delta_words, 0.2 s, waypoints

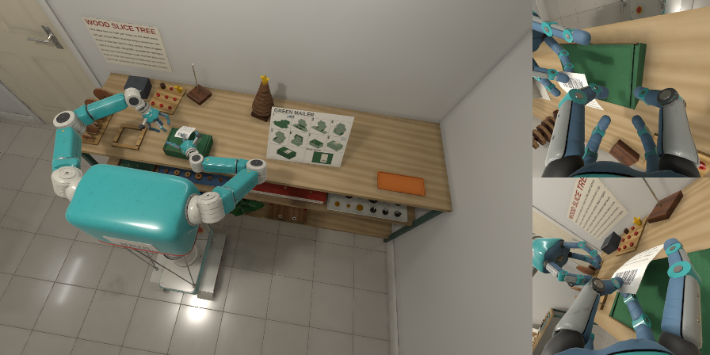R -374 1232 833, -49 23 84, 6 97 -23, 0, tips 0 -5 122, 76 0 121, 0 4 123, -83 0 119. L -480 1219 886, 40 91 -9, -77 29 -56, 50, tips 0 32 123, 32 0 123, 0 -31 123, -32 0 123. Base. Camera 2176, 4 90 44, 100 -5 0

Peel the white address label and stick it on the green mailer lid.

R down 2 tipaway 0t500510494i500500500m500484489r498500498 L right 3 near 1 open 1t500500500i500500500m500500500r500500500 B500500500
